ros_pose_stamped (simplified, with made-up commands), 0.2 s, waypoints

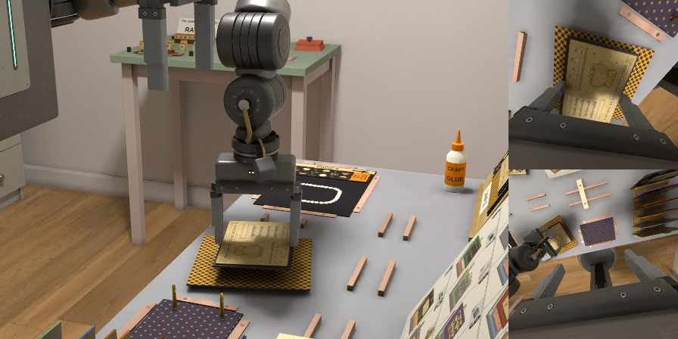R 454 -47 334, 0 0 -100, 0 -100 0, 110. L 468 155 48, 1 0 -100, -97 -24 -1, 99. Base. Camera 798 -776 493, -32 89 -33, 94 34 0
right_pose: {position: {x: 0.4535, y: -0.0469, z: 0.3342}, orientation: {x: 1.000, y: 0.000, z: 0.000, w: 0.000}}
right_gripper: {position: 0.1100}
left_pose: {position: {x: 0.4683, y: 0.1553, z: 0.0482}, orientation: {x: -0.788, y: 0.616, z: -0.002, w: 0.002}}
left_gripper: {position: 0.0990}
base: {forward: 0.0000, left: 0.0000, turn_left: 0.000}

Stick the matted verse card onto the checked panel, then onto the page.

right_pose: {position: {x: 0.4534, y: -0.0472, z: 0.3341}, orientation: {x: 1.000, y: 0.000, z: 0.000, w: 0.000}}
left_pose: {position: {x: 0.4539, y: 0.1535, z: 0.0432}, orientation: {x: -0.793, y: 0.609, z: 0.000, w: -0.002}}
left_gripper: {position: 0.0941}
